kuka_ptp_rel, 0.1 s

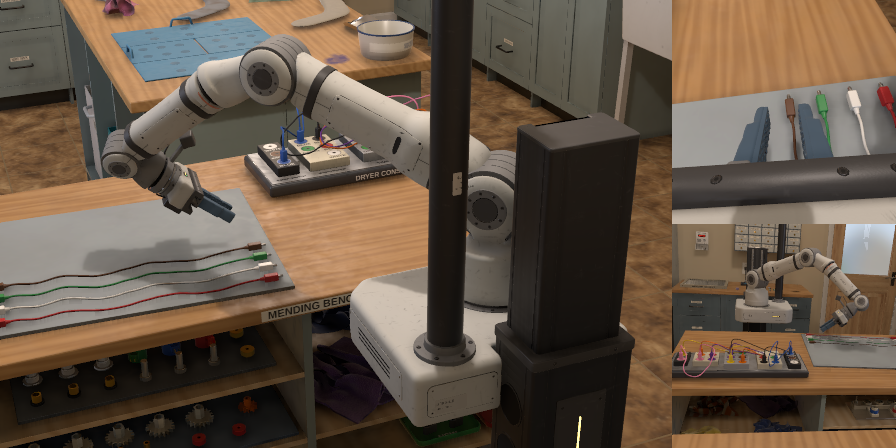R joints -45 61 65 -30 97 -30, 526 315 92, -9 -78 -62, -99 11 0, 26. Torso joints 544. Base. Camera -1238 728 937, 85 -30 -44, -35 -94 -2

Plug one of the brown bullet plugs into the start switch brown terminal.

PTP_REL {A1 -0.40, A2 1.28, A3 -1.04, A4 -0.42, A5 0.74, A6 -0.44}
